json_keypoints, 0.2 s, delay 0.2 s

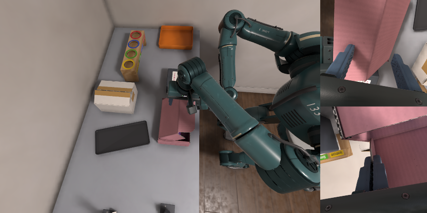R 527 -46 113, 95 -3 -33, 4 100 3, 2. L 536 29 209, 8 -1 -100, 100 0 8, 63. Base. Camera 560 298 756, 9 -41 -91, -99 -11 -5
{"right": {"points": [413.3, -42.5, 151.5, 526.3, -56.7, 112.2, 527.1, -34.5, 112.8]}, "left": {"points": [526.2, 29.8, 328.8, 577.5, 29.1, 212.7, 494.9, 28.8, 205.8]}, "base": [0.0, 0.0, 0.000]}

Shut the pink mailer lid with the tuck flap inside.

{"right": {"points": [415.1, -42.5, 154.0, 527.6, -56.4, 113.6, 528.5, -36.5, 114.1]}, "left": {"points": [519.3, 29.4, 291.1, 565.8, 29.0, 174.5, 492.8, 29.4, 168.4]}}
